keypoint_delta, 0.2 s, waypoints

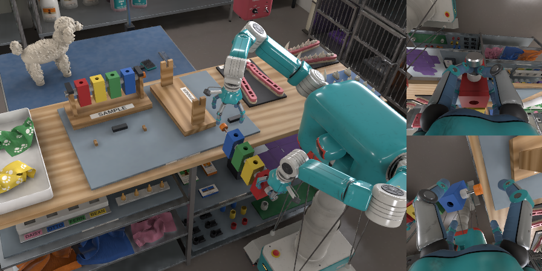R 147 997 1179, -2 100 4, 59 -2 81, 107, tips 0 -61 123, 59 0 123, 0 59 123, -60 0 123. L 301 1123 916, -16 96 25, -27 20 -94, 36, tips 0 9 121, 10 0 123, 0 -40 123, -39 0 122. Base. Camera 1256, 4 69 73, 100 -6 0

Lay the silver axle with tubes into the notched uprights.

R534508441507502496483496521t500499499i502500500m500502500r498500500 L502499498500495518492500490t502478485i463508466m508543476r543503476
